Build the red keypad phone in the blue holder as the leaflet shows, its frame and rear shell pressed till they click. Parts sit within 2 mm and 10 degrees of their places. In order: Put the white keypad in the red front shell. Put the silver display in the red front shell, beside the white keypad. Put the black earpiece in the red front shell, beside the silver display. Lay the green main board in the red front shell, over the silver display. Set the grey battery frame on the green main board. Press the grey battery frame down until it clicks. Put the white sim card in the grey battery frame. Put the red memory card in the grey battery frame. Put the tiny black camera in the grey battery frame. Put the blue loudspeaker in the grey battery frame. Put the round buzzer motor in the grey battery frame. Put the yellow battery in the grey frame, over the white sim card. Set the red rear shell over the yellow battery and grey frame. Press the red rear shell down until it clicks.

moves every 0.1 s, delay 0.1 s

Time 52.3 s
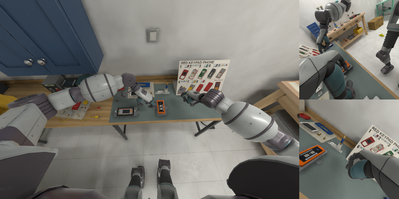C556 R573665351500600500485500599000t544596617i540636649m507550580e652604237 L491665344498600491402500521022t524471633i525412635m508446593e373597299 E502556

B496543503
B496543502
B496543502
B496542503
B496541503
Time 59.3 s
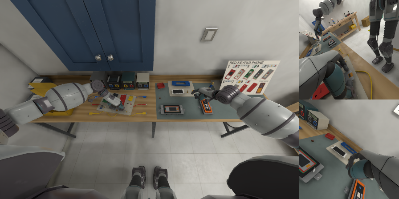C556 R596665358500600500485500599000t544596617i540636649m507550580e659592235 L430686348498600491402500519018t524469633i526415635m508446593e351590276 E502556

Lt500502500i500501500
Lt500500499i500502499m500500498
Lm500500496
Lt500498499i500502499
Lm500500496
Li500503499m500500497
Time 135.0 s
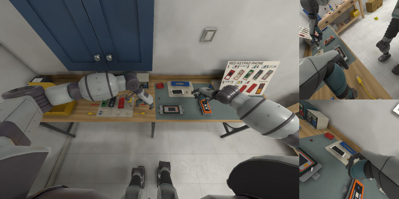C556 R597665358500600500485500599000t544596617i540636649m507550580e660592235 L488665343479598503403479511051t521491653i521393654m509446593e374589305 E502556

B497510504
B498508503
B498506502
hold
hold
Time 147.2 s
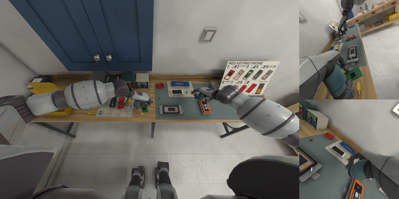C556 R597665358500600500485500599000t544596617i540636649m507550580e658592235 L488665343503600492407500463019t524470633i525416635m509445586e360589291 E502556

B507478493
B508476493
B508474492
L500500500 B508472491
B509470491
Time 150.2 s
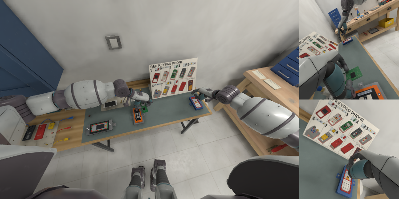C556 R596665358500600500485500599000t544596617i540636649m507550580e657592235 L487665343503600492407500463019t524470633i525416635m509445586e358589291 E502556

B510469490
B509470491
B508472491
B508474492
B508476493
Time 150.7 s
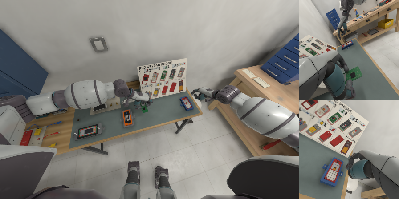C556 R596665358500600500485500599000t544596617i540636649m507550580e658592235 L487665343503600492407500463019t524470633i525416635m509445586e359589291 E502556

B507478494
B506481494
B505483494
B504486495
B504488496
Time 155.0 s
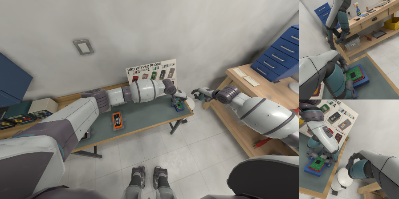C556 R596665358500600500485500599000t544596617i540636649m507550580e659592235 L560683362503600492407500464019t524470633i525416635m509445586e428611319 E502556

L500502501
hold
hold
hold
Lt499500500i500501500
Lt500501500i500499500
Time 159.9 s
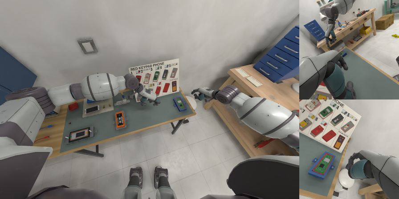C556 R596665358500600500485500599000t544596617i540636649m507550580e660592235 L499665346500600491400500497027t524475633i525409635m509445593e374591305 E502556

B493520506
B493522507
B492524507
B492527508
B491529509
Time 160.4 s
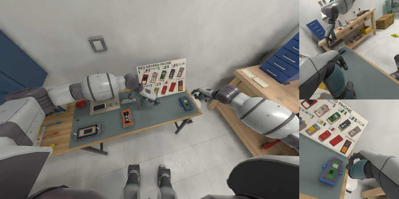C556 R596665358500600500485500599000t544596617i540636649m507550580e660592235 L499665346500600491400500497027t524475633i525409635m509445593e375591305 E502556

B490530509
B489532510
B489534510
B488536511
B488537511
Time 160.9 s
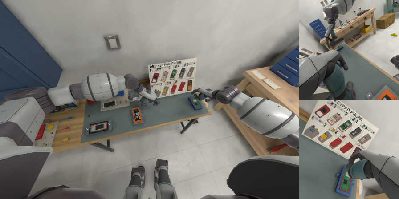C556 R596665358500600500485500599000t544596617i540636649m507550580e661592235 L499665346500600491400500497027t524475633i525409635m509445593e375591305 E502556

B487538512
B487539512
B487540512
B487541513
B486542513
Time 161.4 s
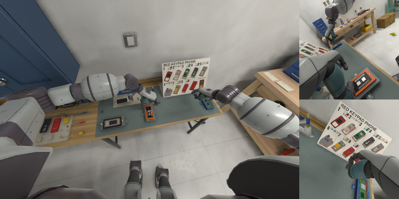C556 R596665358500600500485500599000t544596617i540636649m507550580e661592235 L499665346500600491400500497027t524475633i525409635m509445593e376591306 E502556

B485543513
B486543513
B486543513
B486543513
B485543513
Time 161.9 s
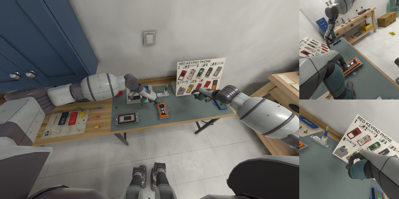C556 R596665358500600500485500599000t544596617i540636649m507550580e661592235 L499665346500600491400500497027t524475633i525409635m509445593e376591306 E502556

B486543513
B486542513
B486542513
B486541513
B487540512
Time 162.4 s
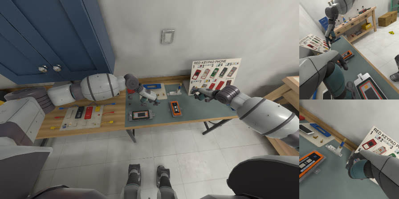C556 R596665358500600500485500599000t544596617i540636649m507550580e661592235 L499665346500600491400500497027t524475633i525409635m509445593e376591305 E502556

B487539512
B487538512
B488537511
B489535511
B489534510
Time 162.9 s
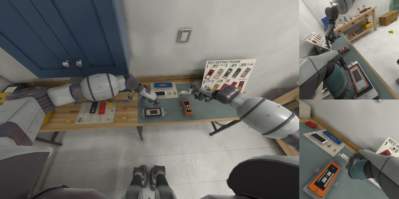C556 R597665358500600500485500599000t544596617i540636649m507550580e661592235 L499665346500600491400500497027t524475633i525409635m509445593e376591305 E502556

B489532510
B490530509
B491528509
B492526508
B492524507
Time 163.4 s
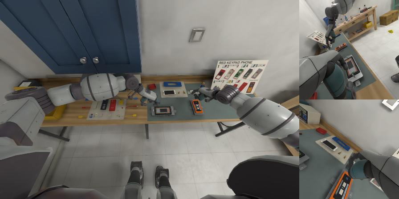C556 R597665358500600500485500599000t544596617i540636649m507550580e661592235 L499665346500600491400500497027t524475633i525409635m509445593e375591305 E502556

B493521506
B494519506
B495517505
B495515505
B496512504
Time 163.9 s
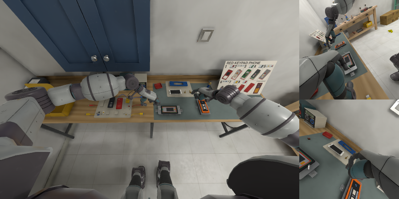C556 R596665358500600500485500599000t544596617i540636649m507550580e660592235 L499665346500600491400500497027t524475633i525409635m509445593e375591305 E502556

B497509503
B498507502
hold
hold
hold
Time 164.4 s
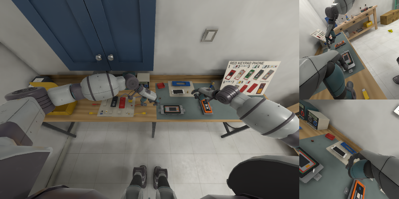C556 R597665358500600500485500599000t544596617i540636649m507550580e659592235 L499665346500600491400500497027t524475633i525409635m509445593e374591304 E502556

L494501502
L485502504
L473503507
L465504509
L455506512
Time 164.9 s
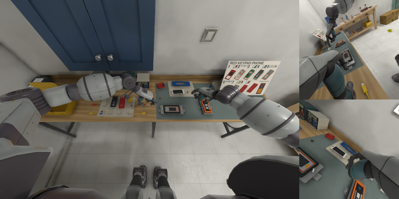C556 R596665358500600500485500599000t544596617i540636649m507550580e659592235 L492666348500600491400500497027t524475633i525409635m509445593e370590302 E502556

L450507514e476490481
L447508515e477489481
L447507515e479489482
L447507514500499500500e481491482
L447507514e483492483
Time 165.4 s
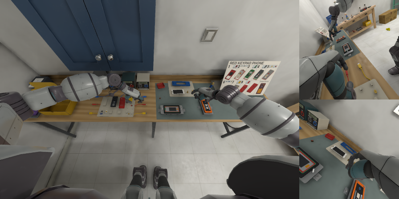C556 R596665358500600500485500599000t544596617i540636649m507550580e659592235 L466669355501600491400501497027t524475633i525409635m509445593e359586293 E502556

L447507514e485493485
L447508515e488494487
L447508515
L448507515
L451506513
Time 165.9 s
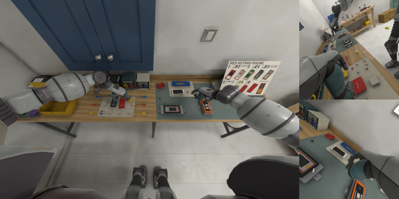C556 R596665358500600500485500599000t544596617i540636649m507550580e659592235 L439673362501600492400501496027t524475633i525409635m509445593e352582284 E502556

L457507512
L465508510e497497497
L473509508
L484510504
L493510502
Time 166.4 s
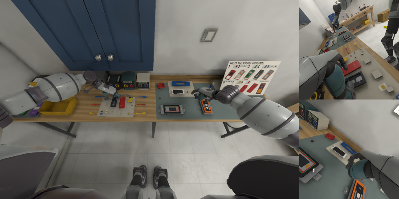C556 R596665358500600500485500599000t544596617i540636649m507550580e659592235 L421677367501600491400501496027t524475633i525409635m509445593e350581281 E502556

L498507501
hold
L500500500
hold
hold
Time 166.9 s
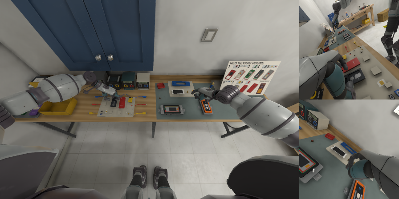C556 R596665358500600500485500599000t544596617i540636649m507550580e659592235 L420679367501600491400500496027t524475633i525409635m509445593e350583282 E502556

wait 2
L501507500
L502513500
L503516499
L502513500
hold
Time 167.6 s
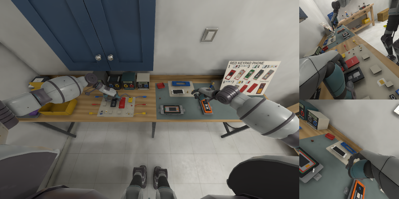C556 R596665358500600500485500599000t544596617i540636649m507550580e659592235 L420684367501600491400500496027t524475633i525409635m509445593e352585282 E502556

L500503500
hold
Lt500496500i500503500
Lt500495500i500505500
hold
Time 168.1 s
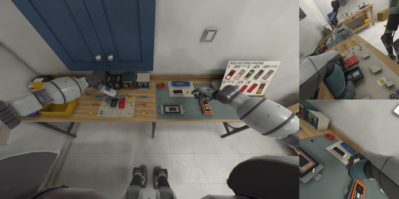C556 R596665358500600500485500599000t544596617i540636649m507550580e659592235 L420685367501600491400500496025t524473633i525411635m509445593e352586282 E502556

Lt500497500i501505500
Lt500501500i500501500
Lt500499499i500502499m500500496
hold
Lt500497499i500503499m500500496
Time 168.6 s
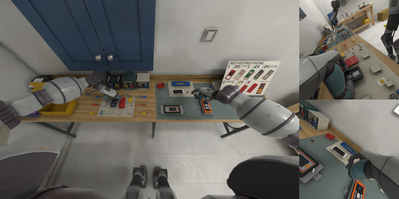C556 R596665358500600500485500599000t544596617i540636649m507550580e659592235 L420685367501600491400500496023t524472633i525413635m509445591e352586282 E502556

Lm500500496
Lm500500496
Lm500500496
Lm500500497
hold
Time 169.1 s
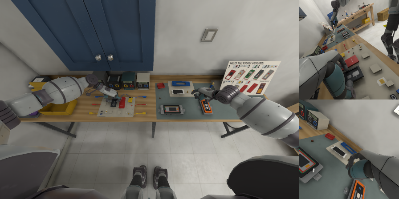C556 R596665358500600500485500599000t544596617i540636649m507550580e659592235 L420685367501600491400500496022t524472633i525413635m509445584e352586282 E502556

L500499500
L500493500
L501486500
L509478497
L520475494500499500500e494487500
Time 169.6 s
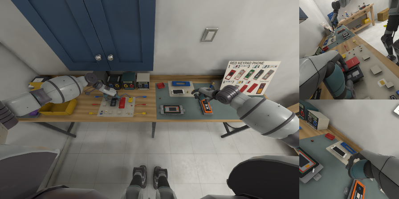C556 R596665358500600500485500599000t544596617i540636649m507550580e659592235 L421681367501600491400500496022t524472633i525413635m509445583e352585282 E502556

L535479490500498500500
L545486486500496500500
L552492483499494500500
L552492484499493500500
L552492485500492500500e505500507
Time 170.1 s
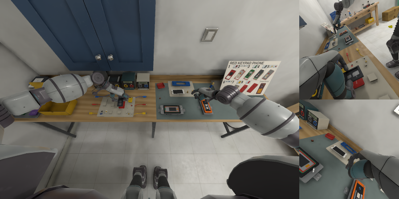C556 R596665358500600500485500599000t544596617i540636649m507550580e659592235 L441673361500600491401499489022t524472633i525413635m509445583e350582282 E502556

L552492484500491499500e506500508
L552492484500490499500
L552492484500490499500
L552492484500490500500
L551492484500491500500
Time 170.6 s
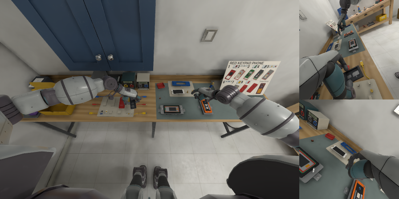C556 R596665359500600500485500599000t544596617i540636649m507550580e659592235 L467669354502600491404500473022t524472633i525413635m509445583e354583287 E502556

L547493485500493499500
L542494487501495499500
L535494489e515509513
L528495491500498500500
L520497494
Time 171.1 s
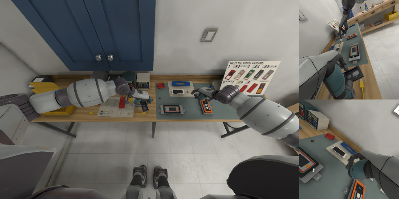C556 R596665358500600500485500599000t544596617i540636649m507550580e659592235 L489666347503600492407500464022t524472633i525413635m509445583e362589294 E502556

L513498497
L507499498
hold
hold
hold
hold
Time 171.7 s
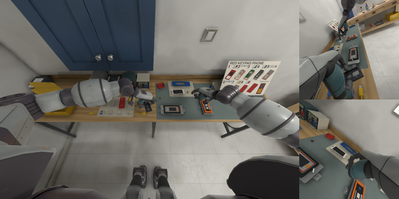C556 R596665358500600500485500599000t544596617i540636649m507550580e659592235 L494665345503600492407500463022t524472633i525413635m509445583e366591296 E502556

hold
B500499500
B501497499
B502494498
B503491497
B504489496
B504486495
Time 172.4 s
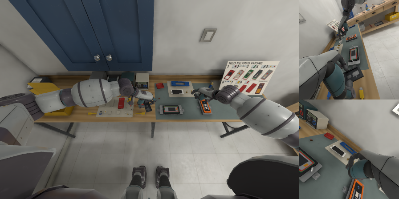C556 R597665358500600500485500599000t544596617i540636649m507550580e660592235 L494665346503600492407500463022t524472633i525413635m509445583e366591296 E502556

B505484495
B506481494
B507479493
B507476492
B507474492
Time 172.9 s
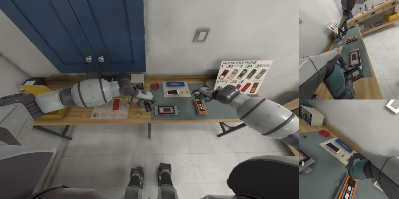C556 R597665358500600500485500599000t544596617i540636649m507550580e659592235 L494665346503600492407500463022t524472633i525413635m509445583e366591296 E502556

B508472492
B509471491
B510469490
B510467489
B511465488
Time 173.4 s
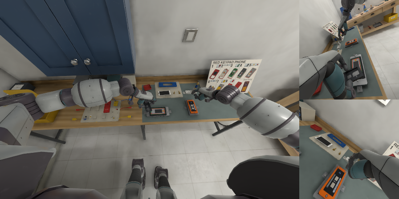C556 R597665358500600500485500599000t544596617i540636649m507550580e659592235 L494665346503600492407500463022t524472633i525413635m509445583e366591296 E502556

B511463488
B511462488
B511461488
B512460487
B513459487
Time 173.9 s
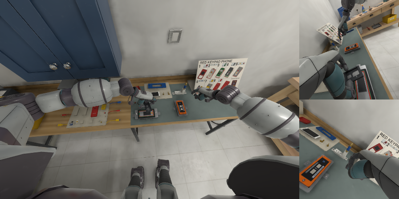C556 R596665358500600500485500599000t544596617i540636649m507550580e659592235 L494665346503600492407500463022t524472633i525413635m509445583e365591296 E502556

B513458486
B513457486
B513457486
B513457486
B513457486
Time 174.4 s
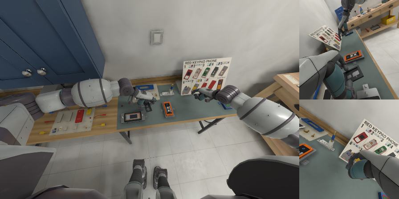C556 R596665358500600500485500599000t544596617i540636649m507550580e659592235 L494665345503600492407500463022t524472633i525413635m509445583e365591296 E502556

B513456486
B513456486
B513457486
B512458486
B512458487
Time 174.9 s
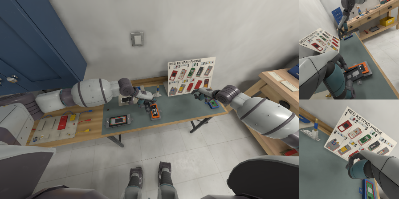C556 R596665358500600500485500599000t544596617i540636649m507550580e659592235 L494665345503600492407500463022t524472633i525413635m509445583e365591296 E502556

B512459487
B512460487
B512461487
B512462488
B511464489
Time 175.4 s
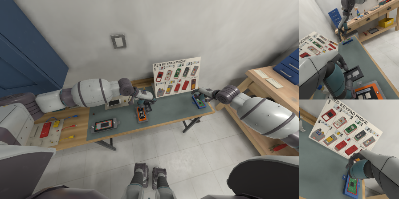C556 R596665358500600500485500599000t544596617i540636649m507550580e659592235 L494665345503600492407500463022t524472633i525413635m509445583e365591296 E502556

B510465489
B510467489
B510469490
B509471491
B508473491
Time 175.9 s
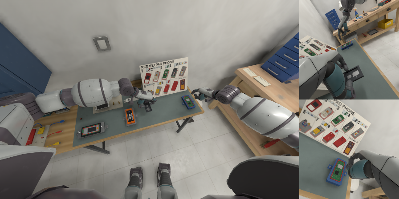C556 R596665358500600500485500599000t544596617i540636649m507550580e659592235 L494665346503600492407500463022t524472633i525413635m509445583e365591296 E502556

B508475491
B507477492
B506479494
B506481494
B505484495
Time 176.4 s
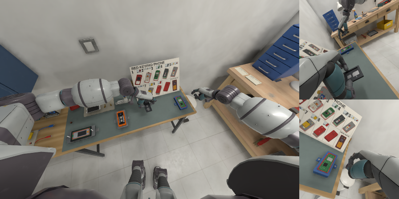C556 R596665358500600500485500599000t544596617i540636649m507550580e659592235 L494665345503600492407500463022t524472633i525413635m509445583e365591296 E502556

B504486495
B503489497
B503492497
B502495498
B501497499
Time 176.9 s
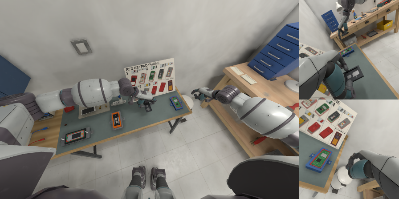C556 R596665358500600500485500599000t544596617i540636649m507550580e659592235 L494665346503600492407500463022t524472633i525413635m509445583e365591296 E502556

hold
hold
hold
hold
hold
